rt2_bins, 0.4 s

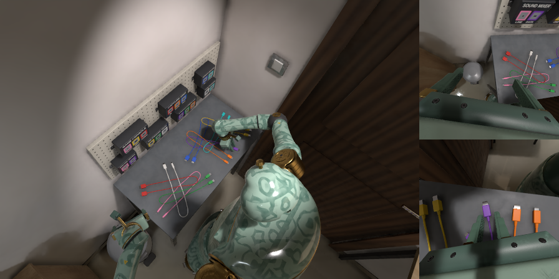R 305 -396 815, -48 -16 -86, -32 95 0, 24. L 423 255 1061, 47 -18 -87, -35 -94 0, 110. Base. Camera 166 261 2103, 19 -42 -89, -80 -59 11

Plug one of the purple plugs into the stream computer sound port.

0 123 126 128 129 128 128 255 128 128 128 128 128 128 0 128 128 128
